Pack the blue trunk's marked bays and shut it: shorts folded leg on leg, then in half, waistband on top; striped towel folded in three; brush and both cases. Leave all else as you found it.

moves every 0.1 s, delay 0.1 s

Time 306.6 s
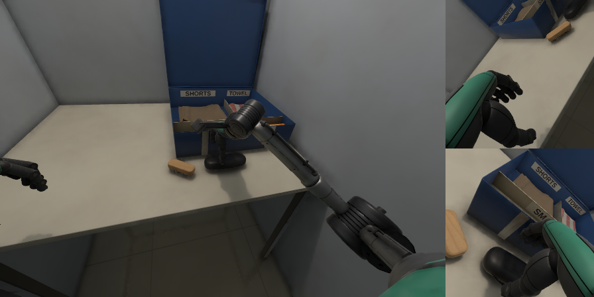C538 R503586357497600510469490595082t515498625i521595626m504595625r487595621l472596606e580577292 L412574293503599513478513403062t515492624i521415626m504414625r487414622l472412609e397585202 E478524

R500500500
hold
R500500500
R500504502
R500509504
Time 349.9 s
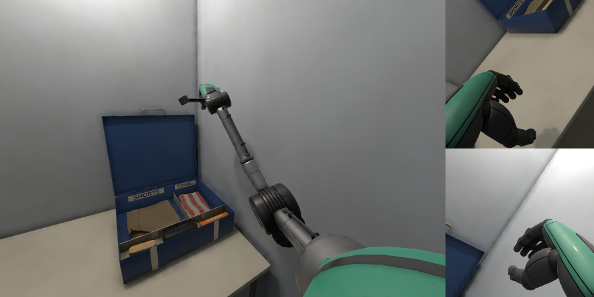C516 R477505431477550584487413548024t515527624i521566625m504566625r487567622l472569609e532560333 L379630273497599513514513402062t515492624i521415626m504414625r487414622l472412609e420605171 E458514

B536484533
B533486529
B527488524
B520491518
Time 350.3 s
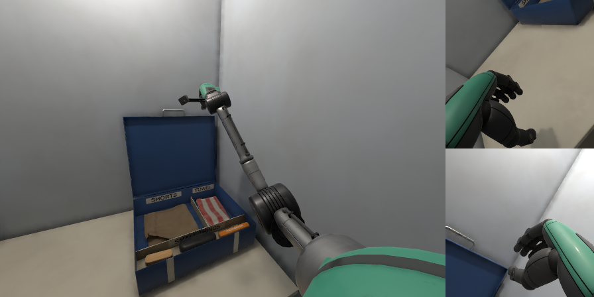C517 R477505431477550583487413548024t515527624i521566625m504566625r487567622l472569609e532560333 L379631273497599513514513402062t515492624i521415626m504414625r487414622l472412609e421605171 E458514

L501499498501500500500 B512494512
hold
hold
B501500500
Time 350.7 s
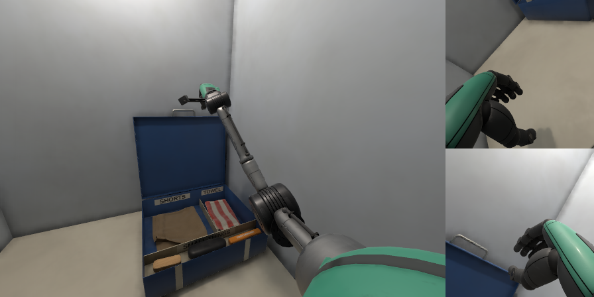C517 R477505431477550583487414548024t515527624i521566625m504566625r487567622l472569609e532560332 L380631273498599513514513402062t515492624i521415626m504414625r487414622l472412609e421605170 E458514

B503499502
B504498503
B504498504
B505498504
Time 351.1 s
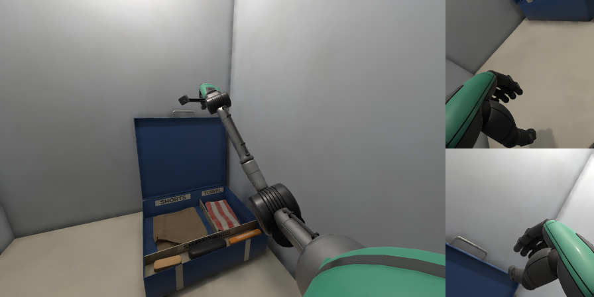C516 R477504431477550584487413548024t515527624i521566625m504566625r487567622l472569609e532560333 L379631273497599514514514402062t515492624i521415626m504414625r487414622l472412609e421605171 E458514

B506497505
B506497506
B507497507
B508496507
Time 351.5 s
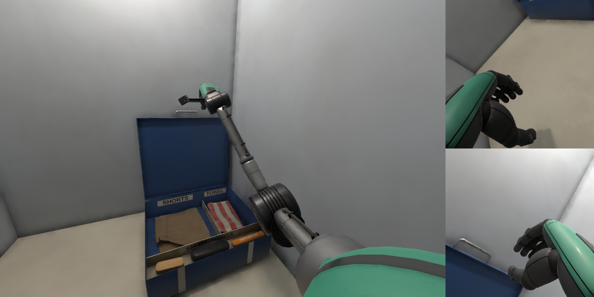C516 R477504431477550584487413548024t515527624i521566625m504566625r487567622l472569609e532560333 L379631273497599514514514402062t515492624i521415626m504414625r487414622l472412609e421605171 E458514

B508496507
B508496508
B509496508
L500499499 B510495509
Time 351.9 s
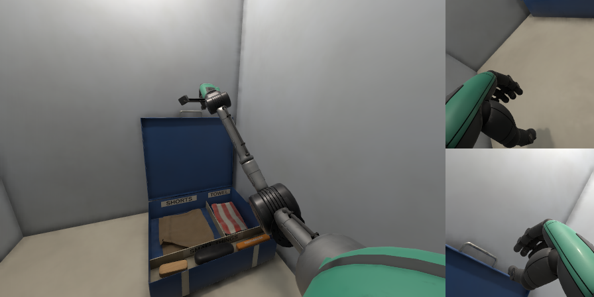C517 R477505431477550583487413548024t515527624i521566625m504566625r487567622l472569609e532560333 L379631273498599513514514402062t515492624i521415626m504414625r487414622l472412609e421605171 E458514

B510495509
B510495509
B510495509
B510496509
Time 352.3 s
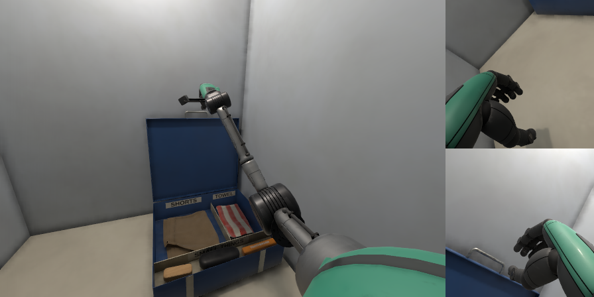C516 R477505431477550584487413548024t515527624i521566625m504566625r487567622l472569609e532560333 L379631273498599513514514402062t515492624i521415626m504414625r487414622l472412609e421605171 E458514

B510496510
B510495509
B510495509
B510495509
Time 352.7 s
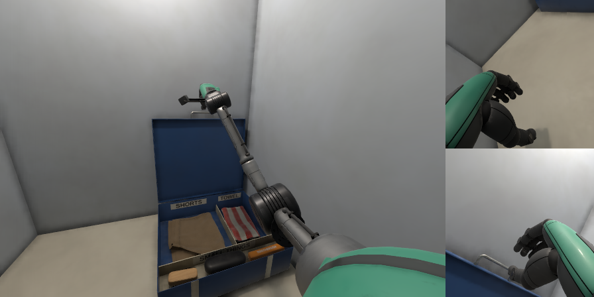C516 R477504431477550584487413548024t515527624i521566625m504566625r487567622l472569609e532560333 L379631273498599514514514402062t515492624i521415626m504414625r487414622l472412609e421605171 E458514

B510496509
B509496508
B508496507
B507496507
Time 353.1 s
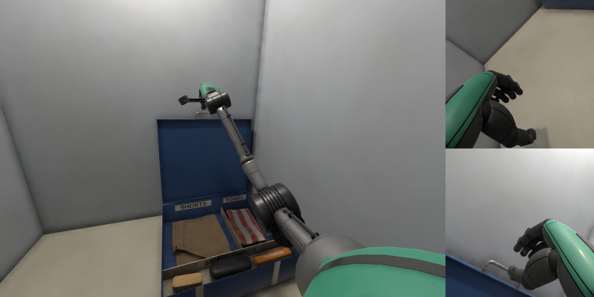C517 R477505431477550584487413548024t515527624i521566625m504566625r487567622l472569609e532560333 L379631273497599513514514402062t515492624i521415626m504414625r487414622l472412609e421605171 E458514

B507497507
B507497506
B506497505
B505497505
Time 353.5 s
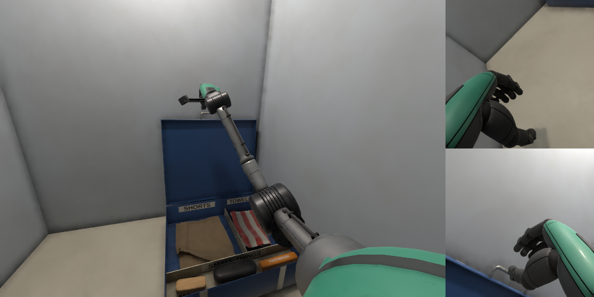C516 R477504431477550584487413548024t515527624i521566625m504566625r487567622l472569609e532560333 L379630273497599514514514402062t515492624i521415626m504414625r487414622l472412609e421605171 E458514

B504498504
B504499503
B503499502
hold
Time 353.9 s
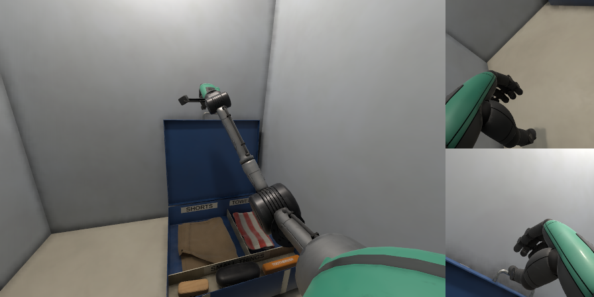C516 R477505431477550584487413548024t515527624i521566625m504566625r487567622l472569609e532560333 L379630273497599513514514402062t515492624i521415626m504414625r487414622l472412609e421605171 E458514

hold
hold
hold
hold
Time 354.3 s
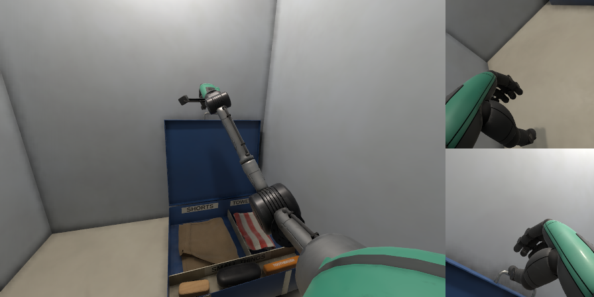C516 R477505431477550584487413548024t515527624i521566625m504566625r487567622l472569609e532560333 L379631273498599513514514402062t515492624i521415626m504414625r487414622l472412609e421605171 E458514

hold
hold
hold
hold
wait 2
